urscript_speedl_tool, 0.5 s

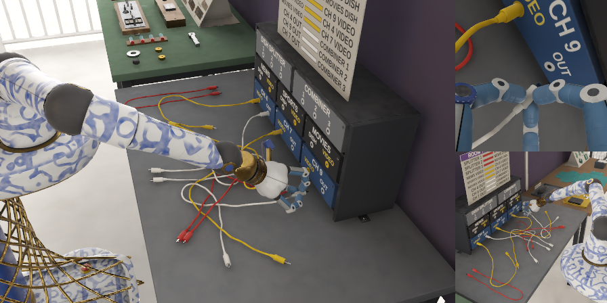R 176 752 819, 74 63 23, 56 -38 -74, 10, tips 0 -15 132, 9 5 132, -12 6 132. Base. Camera 1628, 0 60 80, 100 1 0

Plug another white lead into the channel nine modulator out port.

speedl(in_tool([0.004, 0.004, 0.034, -0.03, 0.02, 0.01]), a=5)
rq_move(255)
set_thumb([0.000, -0.004, 0.002])
set_index([0.004, 0.002, 0.000])
set_middle([-0.006, 0.005, 0.006])
set_base([0.000, 0.000, 0.000])
